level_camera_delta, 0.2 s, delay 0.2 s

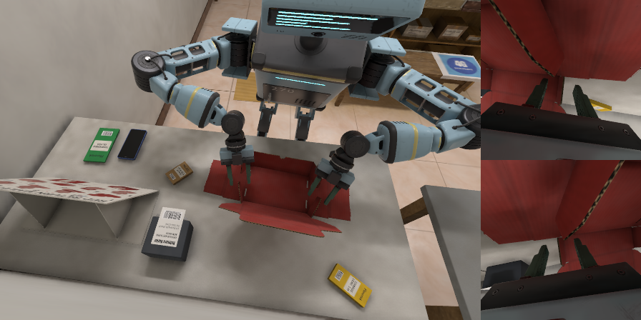R 9 709 357, 11 79 -60, 99 -8 7, 50. L 277 709 298, -36 80 -49, 86 8 -51, 50. Base. Camera 770, 1 85 53, 100 -1 0

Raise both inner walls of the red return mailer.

R480447549511460526500 L541447536498541473500 B500500500
